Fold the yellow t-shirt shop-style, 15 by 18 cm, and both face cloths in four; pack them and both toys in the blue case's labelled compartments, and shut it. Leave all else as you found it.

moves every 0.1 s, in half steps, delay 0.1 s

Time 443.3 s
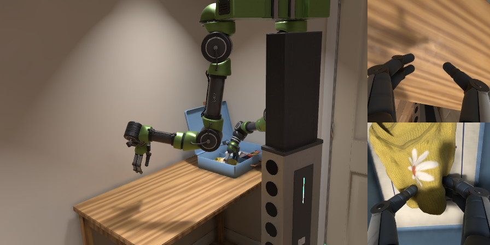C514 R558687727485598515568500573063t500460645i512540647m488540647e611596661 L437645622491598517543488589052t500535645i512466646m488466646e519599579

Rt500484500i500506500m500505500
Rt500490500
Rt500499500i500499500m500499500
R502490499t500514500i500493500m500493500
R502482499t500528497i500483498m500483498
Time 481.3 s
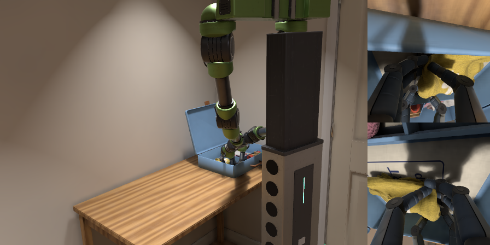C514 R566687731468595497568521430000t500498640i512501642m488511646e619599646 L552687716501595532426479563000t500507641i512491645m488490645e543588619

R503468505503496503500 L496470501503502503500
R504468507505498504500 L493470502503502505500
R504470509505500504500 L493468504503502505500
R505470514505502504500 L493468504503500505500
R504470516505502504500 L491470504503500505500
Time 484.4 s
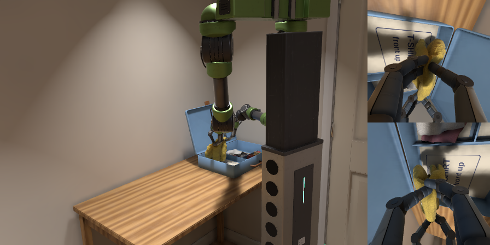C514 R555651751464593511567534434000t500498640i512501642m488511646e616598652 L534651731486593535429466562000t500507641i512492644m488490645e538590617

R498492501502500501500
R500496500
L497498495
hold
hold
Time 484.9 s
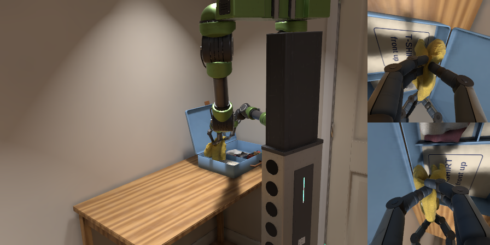C514 R554651752464593512567534434000t500498640i512501642m488511646e616598652 L534650732486593534430466562000t500507641i512492644m488490645e537590618

hold
hold
hold
hold
hold
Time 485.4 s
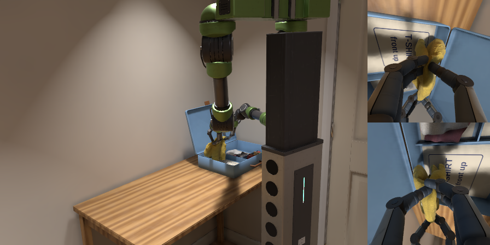C514 R554651752464593512567534434000t500498640i512501642m488511646e616598652 L534650732486593534430466562000t500507641i512492644m488490645e537590618

hold
hold
hold
R494500507502502501500 L491502504501500502500
R485500517 L484502514503500503500
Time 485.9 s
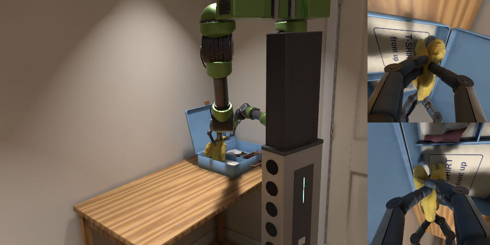C514 R554651752464593512567535434000t500498640i512501642m488511646e616598653 L533650732486593535430466562000t500507641i512492644m488490645e537590618

R476502527505504504500 L475504524505502504500
R473504530505506505500 L473504530505504504500
R476508527507506506500 L476508527505504505500
R482508520507506506500 L482510520507504506500
R491516510509504507500 L489516509508502508500
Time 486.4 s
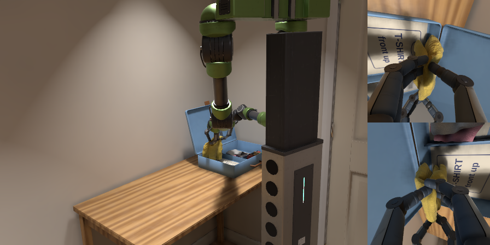C514 R549652758462591517563539433000t500498640i512501642m488511646e614597657 L529652738483591538432461563000t500507641i512492644m488490645e537587623

R498522499508504508500 L496522499508502508500
R506526493508502508500 L505528491508502508500
R512528487506502508500 L510530486509500507500
R517526482507502506500 L514526479507500506500
R521522477 L520522474505500504500
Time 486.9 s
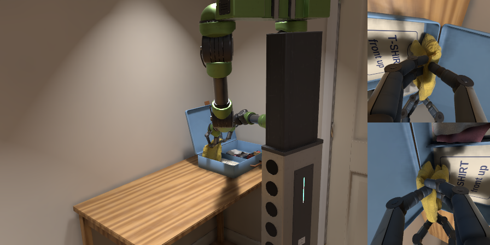C514 R550657757457588522560546434000t500498640i512501642m488511646e615598654 L529657738478588543435454561000t500507641i512492644m488490645e538587623

R526516474505500504500 L525518470505500504500
R529512469505500504500 L528514466505500504500
R530512467 L528514466
R530514467503500503500 L528516466503500503500
R527516470 L527518468
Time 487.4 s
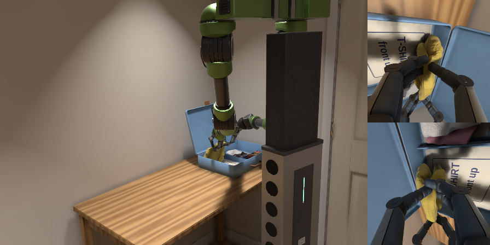C514 R555661751455586525558549435000t500498640i512501642m488511646e618599647 L535661732476586545436451559000t500507641i512492644m488490645e540589618

R526518472501500502500 L525520470
R526520474 L523520471502500501500
R526520474499500502500 L523522471
R523522475 L524522471502500499500
R523524475 L523524471
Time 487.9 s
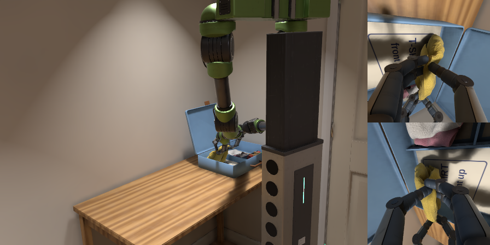C514 R561665746454585525558550436000t500498640i512501642m488511646e620599642 L540665726476585547436450559000t500507641i512492644m488490645e541591615

R521524475 L522526473
R521524477 L520526474
R520526479498500499500 L519528476
R520528481 L518528478499502498500
R517528482496500499500 L516530480
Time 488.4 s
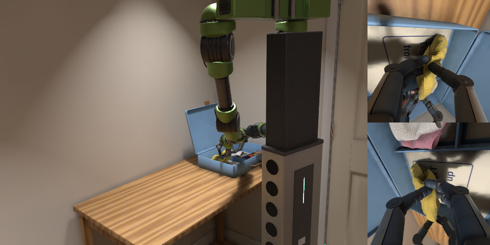C514 R565671742454585524558550435000t500498640i512501642m488511646e621599639 L545671722476585547436450559000t500507641i512492644m488490645e543591614

R515530481497500497500 L514532479497500495500
R515532483497500497500 L514534481497500495500
R515534483497500497500 L513534483495500495500
R512534487495498495500 L512534485
R509534490495498495500 L510534486495502496500
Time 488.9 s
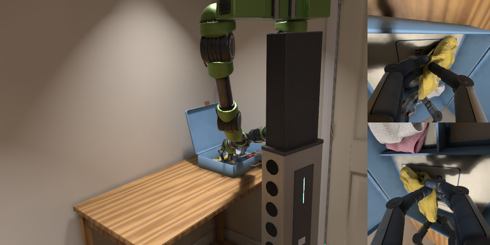C514 R568678738455587521559547434000t500498640i512501642m488511646e621599639 L548678719479587545435454560000t500507641i512492644m488490645e545589616

R508534492493498494500 L508536488493502494500
R507534491493500494500 L505536489493502494500
R504528493495500495500 L503532490495500495500
R501522496497500495500 L502522492495500495500
Rt500520487 L500512494
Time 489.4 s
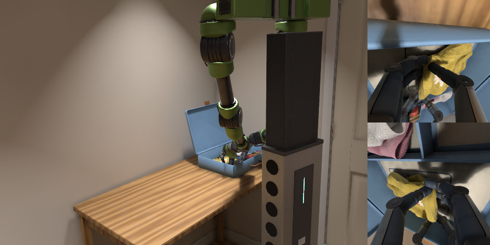C514 R570685737459589518561541433000t500498639i512501642m488511646e620599642 L549685717483589541434458562000t500507641i512492644m488490645e547586622

hold
R501500498 L499502496500500500500
hold
hold
hold
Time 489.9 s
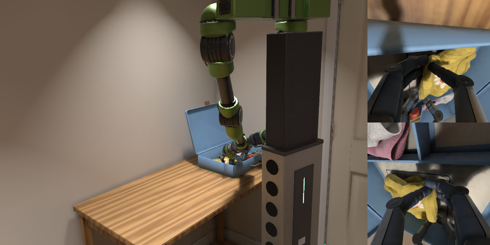C514 R570686737459590517561541433000t500498639i512501642m488511646e620599643 L549686717483590541433459562000t500507641i512492644m488490645e547586623

R501500496498500499500 L502502494499500498500
R502504494497500497500 L504504495t500478487i500519490m500521490
R502504492495500495500t500513493i500491496m500480491 L504506493497500497500t500483491i500515493m500517493
R502504494495500495500t500498502i500504502m500493497 L504506495495500495500t500486493i500513494m500514494
R504502495492502492500t500487505i500513504m500503500 L504504495490500491500t500491496i500508497m500510496
R503500497487504488500t500485506i500513504m500504500 L503500497487498486500t500502501i500499500m500500499
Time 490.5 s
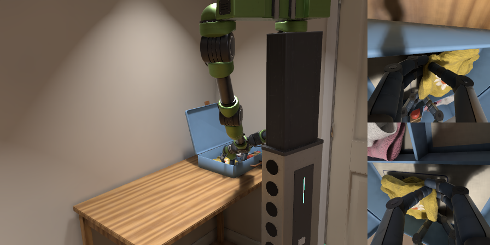C514 R570687736462591515562537431000t500496641i512503643m488511647e620599643 L550687717485591539432462563000t500507642i512492645m488490645e547585624

R501498496485502488500t500483505i500514503m500507500 L502498494485498486500t500510504i500492502m500494501
R499496496487500488500t500491502i500508501 L501496496487500486500t500512504i500491502m500493501
R502496494489498489500t500495500i500506500m500505500 L501496496489502489500t500513503i500490501m500491501
R501496496491498489500i500504500 L501496496491502489500t500507501i500494501m500495501
R503496497491498489500t500497500i500504500m500504500 L503496497492502490500t500505500i500495500m500495500
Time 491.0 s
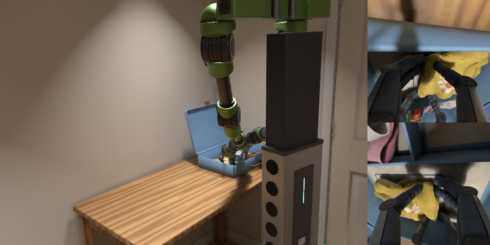C514 R571687735470595506565525428022t500480646i512518647m488518647e619599645 L551687716494595529429475566021t500520646i512482647m488482646e544587622

R501496496492498492500t500497500i500504500m500504500 L502496494494502492500i500496500m500496500
R504496495493498494500t500496500i500504500m500504500 L502496494493502494500t500503500i500496500m500496500
R502498494493498494500i500504500m500503500 L502498494493502494500t500503500i500496500m500496500
R502498494495498495500t500496500i500505500m500504500 L504498495493502494500t500504500i500496500m500496500
R502498494495498495500m500504500 L504498495495502495500
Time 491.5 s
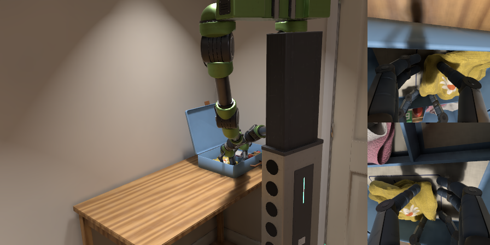C514 R572687735476597500567517428031t500475646i512524647m488523647e619599647 L552687715500597524429483568032t500525646i512476647m488476647e543587621

R504496495495500495500t500495500i500505500m500505500 L502496494497500495500t500505500i500496500m500495500
Ri500503500 L502496494497500495500m500497500
R501496496497500497500t500495500i500504500m500505500 L501496496497500497500t500505500i500495500m500495500
R502496494497498497500i500503500 L501496496497502497500
R501488496 L499488496
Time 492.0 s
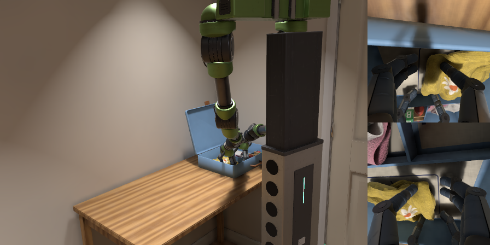C514 R572687734479598497568513428044t500469646i512530647m488530647e618599647 L552687715503598521429487569044t500531646i512471647m488470647e542588621

R502476501500498500500 L497476495500500500500
R503462503503498503500 L495460495503500503500
R503450503 L494450492
R505444504505500504500 L494444492505502504500
R505442504 L492442490
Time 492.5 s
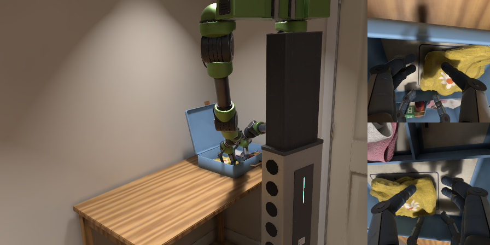C514 R573680735478598497569514429046t500468646i512531647m488531647e619599644 L552680714503598522429487569047t500532646i512469647m488469647e540591613

R507442504503500503500 L491444489503500503500
R507444506503500503500 L492444490503500503500
R507454504 L492454492
R505464504501500502500 L494464492501500502500
R504478501
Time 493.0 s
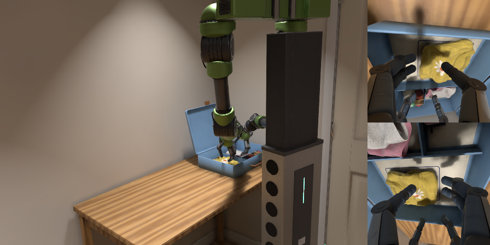C514 R574669736476597500568517429046t500468646i512531647m488531647e620599642 L550669712501597524430483569047t500532646i512469647m488469647e538594606

L499490496
hold
hold
hold
R491498502502500501500 L496500505504500501500
R482498505503500503500 L493500517505500504500
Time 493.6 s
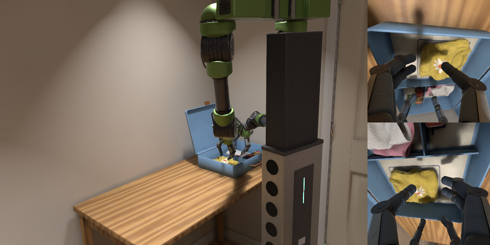C514 R575667737475597500568517429046t500468646i512531647m488531647e620599642 L550667712500597524430483569047t500532646i512469647m488469647e538594606

R472500511505500505500 L490500528507500504500
R465502513506502508500 L490502537507498504500
R464506517506502510500 L489504539507498504500
R464506517506502510500 L489506539509498505500
R467508516506500508500 L488508536509500507500
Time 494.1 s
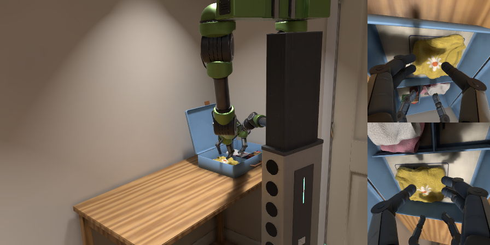C514 R568668740471596503567523429047t500468646i512531647m488531647e619599645 L548668719497596529430478568047t500532646i512469647m488469647e539592613

R467508514506500508500 L487510532509500507500
R470510512506500508500 L488510530509500507500
R472512513506500510500 L489512526509500505500
R474514512508500510500 L487514523509498505500
R476514512506502508500 L488516522509498505500
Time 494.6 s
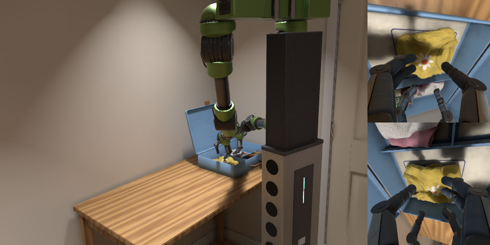C514 R561670744465593507565530430047t500468646i512531647m488531647e618599649 L545670727493594535431470566047t500532646i512469647m488469647e541588620

R479518509505502505500 L486518519507500504500
R480520511 L487520517505500504500
R483526510 L486526515
R485530508 L489530511
R491532504 L492532506
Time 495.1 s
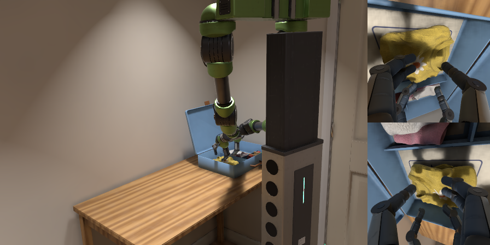C514 R557675747462592510563534430047t500468646i512531647m488531647e616598653 L542675731490592538431466564047t500532646i512469647m488469647e542583629

R494530500 L496530501
R499526498 L499520496e519428582
R499522496
R501514496
R499508496
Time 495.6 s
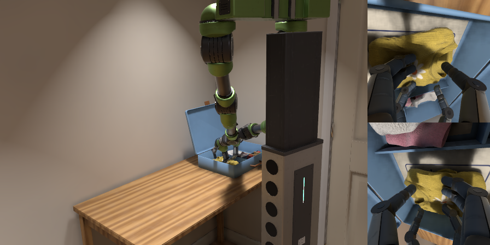C514 R556682747462592510563534430047t500468646i512531647m488531647e615598656 L542681732490592539431466564047t500532646i512469647m488469647e545572642

hold
hold
L499498496
hold
hold
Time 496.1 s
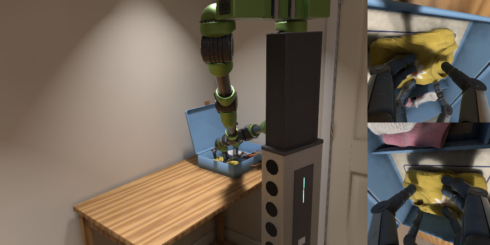C514 R556682747462592510563534430047t500468646i512531647m488531647e615598656 L542681732490592538431466564047t500532646i512469647m488469647e545572641

hold
hold
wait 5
R501488498 L498490499e490530468
R501478498 L499478498
R501466498 L500466494
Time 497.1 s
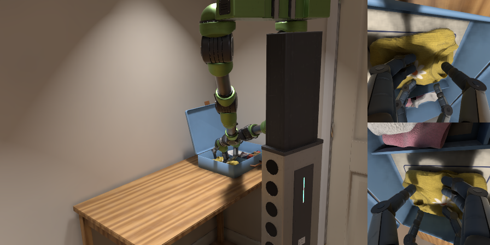C514 R556682747462592510563534430047t500468646i512531647m488531647e615598656 L542680733490592538431466564047t500532646i512469647m488469647e544577637

R499458496 L498454491
R501452496 L499450489
R504452499 L499450487
R508452500 L499454481
R512452503 L498456477
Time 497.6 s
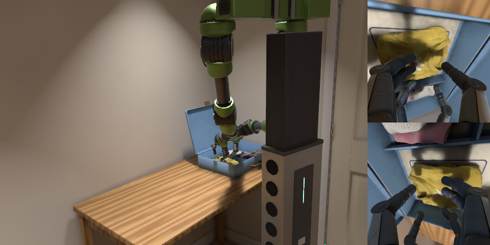C514 R557673747462592510563534430047t500468646i512531647m488531647e616598652 L541671731490592538431466564047t500532646i512469647m488469647e540587622

R514452502 L498458470
R516454500 L496460468
R516462500 L496466468
R513472499 L497474474
R508484500 L498484483
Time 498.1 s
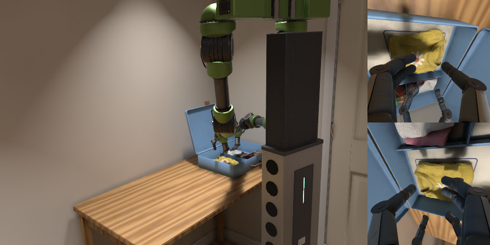C514 R560664748462592510563534430047t500468646i512531647m488531647e618599649 L541663725490592538431466564047t500532646i512469647m488469647e538593611

R502492499
hold
hold
hold
R502496499504494499500 L494492490
